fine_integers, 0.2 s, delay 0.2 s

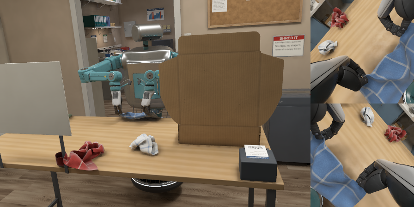R 476 -78 64, -42 -6 -91, 90 12 -42, 0, tips 15 50 120, 22 52 125, 4 54 124. L 473 109 64, -42 6 -90, -90 13 43, 0, tips 18 -45 122, 20 -58 125, 4 -55 124. Base. Camera 1922 568 536, -93 -27 -27, -26 96 -7
47574,-7792,6399,-18565,-21194,4678,0,1492,4989,12017,2206,5238,12476,430,5365,12431,47300,10919,6356,18423,-21226,-4713,0,1767,-4457,12162,1982,-5801,12542,355,-5491,12415,0,0,0

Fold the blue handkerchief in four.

48949,-7793,3827,-18231,-20838,5214,0,1999,7390,10587,1912,3064,11324,528,4264,11831,48726,10959,3876,18130,-20900,-5193,0,1970,-7226,10622,1971,-3188,11250,521,-4494,11883,14,-27,-1
